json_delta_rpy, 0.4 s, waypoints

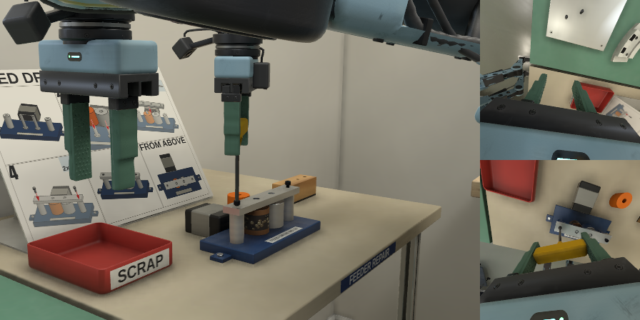R 481 89 168, 0 0 -100, 42 -91 0, 79. L 439 390 181, 1 0 -100, 100 -6 1, 50. Base. Camera 55 748 289, 53 -83 -19, -84 -54 0

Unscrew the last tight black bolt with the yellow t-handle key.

{"right": {"position": {"x": -1.0, "y": -0.4, "z": -1.0}, "rotation": {"roll": -0.1, "pitch": 0.0, "yaw": 51.5}, "grip": 0.63}, "left": {"position": {"x": 0.1, "y": 0.0, "z": -0.4}}}
